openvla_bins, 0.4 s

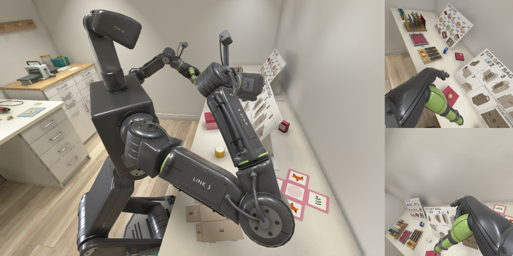R 174 -151 584, 10 -20 98, 99 9 -9, 72, tips 15 -12 123, 16 105 124, 6 43 75, -10 40 66, -21 39 60. L 49 -246 962, 57 81 -12, -52 25 -81, 96, tips 15 12 123, 24 -105 124, 6 -106 125, -10 -40 66, -21 -39 60. Base. Camera 641, -7 -81 -59

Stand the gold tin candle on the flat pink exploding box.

128 128 128 128 128 128 190 128 128 128 128 128 128 128 128 128 128 128 128 128 128 128 151 161 100 143 169 151 255 128 128 128 128 128 128 128 128 128 128 128 128 128 128 128 128 128 128
